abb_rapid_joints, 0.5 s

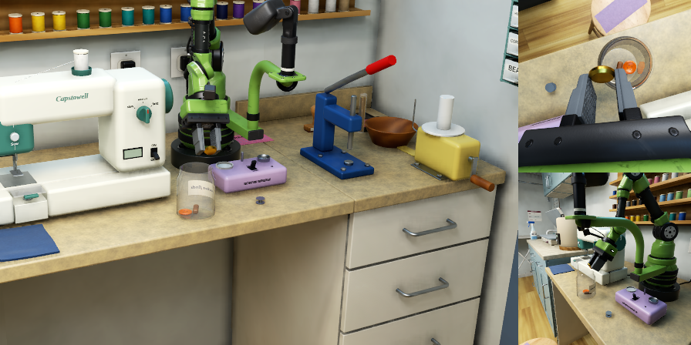R joints -60 30 144 153 33 -14, 125 269 145, 15 56 -82, 99 -14 9, 26. Camera 904 1867 781, -46 -81 -36, -88 48 4
MoveAbsJ [-59.9,29.8,143.5,153.4,33.4,-13.7], vmax, fine, tool0;
g_MoveTo 25.7;

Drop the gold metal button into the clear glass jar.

MoveAbsJ [-58.3,34.2,143.7,161.3,46.3,-12.3], vmax, fine, tool0;
g_MoveTo 0.0;
